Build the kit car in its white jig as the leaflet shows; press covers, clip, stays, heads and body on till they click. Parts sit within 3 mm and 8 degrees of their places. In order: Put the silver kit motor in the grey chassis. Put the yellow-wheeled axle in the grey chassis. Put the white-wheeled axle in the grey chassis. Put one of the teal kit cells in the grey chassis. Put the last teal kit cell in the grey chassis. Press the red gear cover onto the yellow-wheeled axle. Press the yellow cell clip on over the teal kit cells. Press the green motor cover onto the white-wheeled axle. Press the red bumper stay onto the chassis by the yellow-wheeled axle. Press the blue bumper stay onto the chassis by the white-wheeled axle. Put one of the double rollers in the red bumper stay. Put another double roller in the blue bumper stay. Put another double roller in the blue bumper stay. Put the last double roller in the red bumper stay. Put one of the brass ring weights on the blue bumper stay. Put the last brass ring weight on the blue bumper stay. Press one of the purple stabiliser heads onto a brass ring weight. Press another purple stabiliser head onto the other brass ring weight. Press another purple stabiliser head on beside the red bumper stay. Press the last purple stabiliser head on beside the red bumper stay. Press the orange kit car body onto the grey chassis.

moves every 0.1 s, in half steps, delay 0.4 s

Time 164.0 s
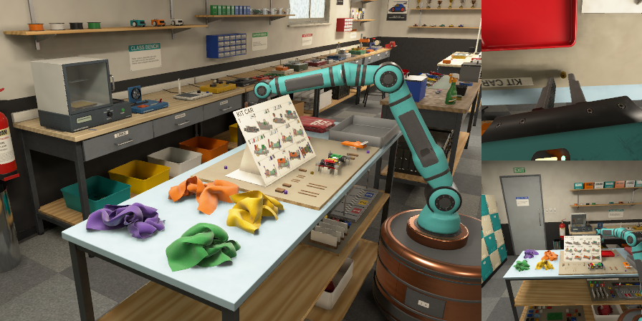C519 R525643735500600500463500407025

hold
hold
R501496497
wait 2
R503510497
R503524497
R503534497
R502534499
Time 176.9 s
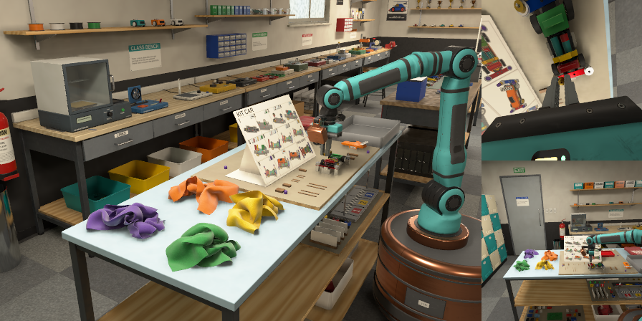C519 R585634645499600500579500438011

R559518538
R533516521500496500500
R518510510
hold
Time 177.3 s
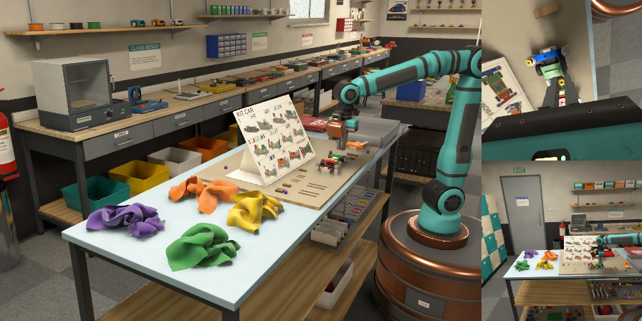C519 R603633657499600500583501444011

hold
hold
hold
R501504502
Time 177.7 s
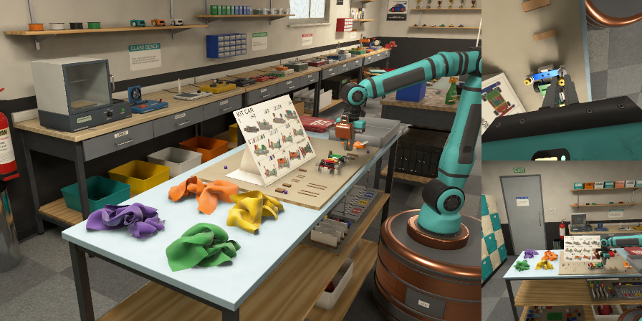C519 R611636662499600500585500447011

R500510500
R500514500
R502514499
R503514501
R503516501
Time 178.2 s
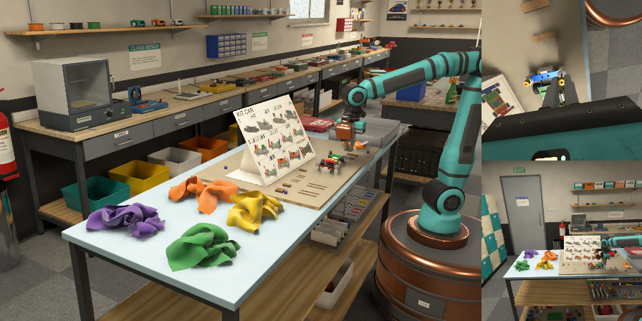C519 R611637662500600500585500447011

R501518502
R500518500
hold
hold
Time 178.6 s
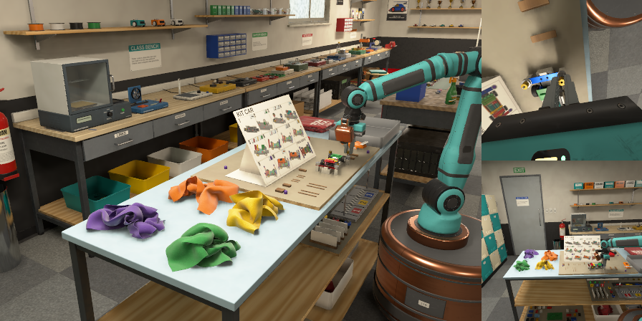C519 R611639662500600500585500447011

hold
hold
R503498501500500500510
R503498501500500500509
